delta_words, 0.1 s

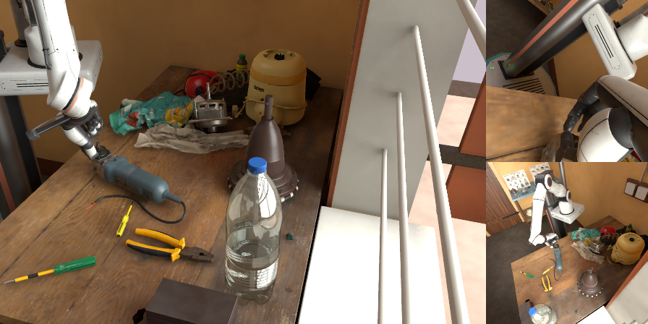R -398 687 1028, 23 96 18, -58 -1 81, 0, tips 24 56 155, 26 78 157, 9 62 105, -14 57 94, -31 56 85. Base. Camera 1511, 2 56 83, 100 -3 0

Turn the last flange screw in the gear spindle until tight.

R right 0 cw 8t500500499i500500499m500500500r500500500l500501499 B500500500
